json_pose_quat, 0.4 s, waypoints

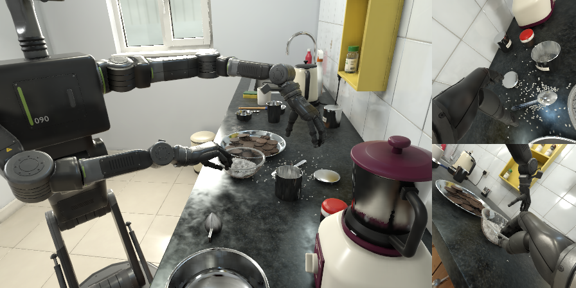R 323 404 960, 11 57 -82, 14 80 58, 0, tips 15 41 124, 21 54 126, 4 57 125, -12 63 121, -28 53 109. L 444 649 1024, 0 0 -100, -100 -5 0, 96, tips 15 11 123, 21 -104 125, 4 -105 125, -13 -104 122, -28 -100 104. Camera 980 -40 1410, -76 50 -42, 57 82 -6
{"right": {"position": [0.323, 0.404, 0.960], "rotation": [0.029, 0.085, 0.949, 0.301], "gripper": 0.000, "thumb": [0.015, 0.041, 0.124], "index": [0.021, 0.054, 0.126], "middle": [0.004, 0.057, 0.125], "ring": [-0.012, 0.063, 0.121], "little": [-0.028, 0.053, 0.109]}, "left": {"position": [0.444, 0.649, 1.024], "rotation": [0.000, 0.724, -0.690, 0.003], "gripper": 0.096, "thumb": [0.015, 0.011, 0.123], "index": [0.021, -0.104, 0.125], "middle": [0.004, -0.105, 0.125], "ring": [-0.013, -0.104, 0.122], "little": [-0.028, -0.100, 0.104]}}

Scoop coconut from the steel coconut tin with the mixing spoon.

{"right": {"rotation": [0.025, 0.088, 0.951, 0.296], "thumb": [0.022, 0.067, 0.112], "index": [0.019, 0.034, 0.116], "middle": [0.004, 0.049, 0.121], "ring": [-0.012, 0.061, 0.120]}, "left": {"position": [0.433, 0.672, 0.989], "rotation": [-0.003, 0.671, -0.741, 0.003], "thumb": [0.015, 0.010, 0.123], "little": [-0.028, -0.103, 0.103]}}
